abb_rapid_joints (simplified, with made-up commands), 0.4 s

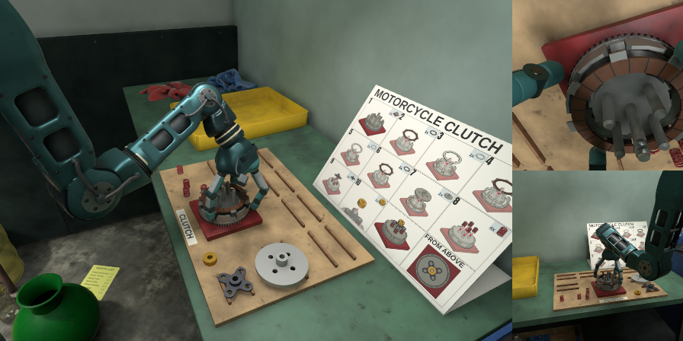R joints 12 3 110 -37 -95 -121, 394 -133 72, 0 0 -100, -17 99 0, 113, tips 0 -40 152, 65 37 153, -69 40 152. Torso joints 798. Base. Camera -96 -453 546, 73 40 -56, 49 -87 1
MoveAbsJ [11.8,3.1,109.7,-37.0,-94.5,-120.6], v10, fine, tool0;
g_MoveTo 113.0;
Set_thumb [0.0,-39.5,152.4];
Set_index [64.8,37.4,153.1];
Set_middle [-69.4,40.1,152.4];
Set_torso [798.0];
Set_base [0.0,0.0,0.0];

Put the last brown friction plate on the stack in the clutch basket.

MoveAbsJ [11.9,2.6,107.6,-36.8,-92.4,-119.0], v40, fine, tool0;
g_MoveTo 97.8;
Set_thumb [0.0,-39.4,152.4];
Set_index [57.5,33.8,154.9];
Set_middle [-62.6,36.2,154.6];
